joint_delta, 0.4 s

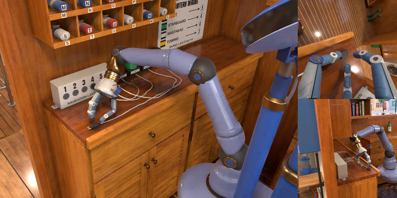R joints -14 25 5 75 39 80 -33, 496 308 47, -16 62 -76, 74 59 32, 36, tips 0 -26 146, 22 13 147, -22 13 146. Torso joints 289. Base. Camera -248 764 691, 59 -59 -55, -68 -73 4

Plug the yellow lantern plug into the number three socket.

R501504502500499501491499t500500500i500499499m500500500
